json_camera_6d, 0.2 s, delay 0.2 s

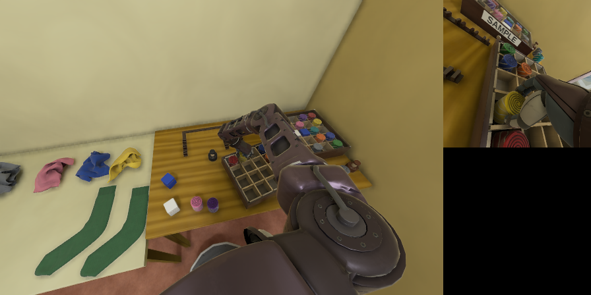R 119 39 801, 0 63 78, 100 7 -7, 37, tips 12 14 105, 20 63 105, 5 63 106, -8 34 55, -18 33 49. Base. Camera 1546, 0 -62 -78
{"arm": {"position": [0.119, 0.039, 0.801], "rotation": [0.099, -0.776, 0.623, 0.995, 0.075, -0.065], "gripper": 0.037, "thumb": [0.012, 0.014, 0.105], "index": [0.020, 0.063, 0.105], "middle": [0.005, 0.063, 0.106], "ring": [-0.008, 0.034, 0.055], "little": [-0.018, 0.033, 0.049]}, "base": [0.000, 0.000, 0.000]}

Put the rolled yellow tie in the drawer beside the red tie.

{"arm": {"position": [0.119, 0.046, 0.809], "rotation": [0.098, -0.778, 0.621, 0.995, 0.075, -0.063], "gripper": 0.051, "thumb": [0.012, 0.006, 0.105], "index": [0.020, 0.073, 0.105], "middle": [0.005, 0.072, 0.106], "ring": [-0.008, 0.034, 0.055], "little": [-0.018, 0.033, 0.049]}, "base": [0.000, 0.000, 0.000]}
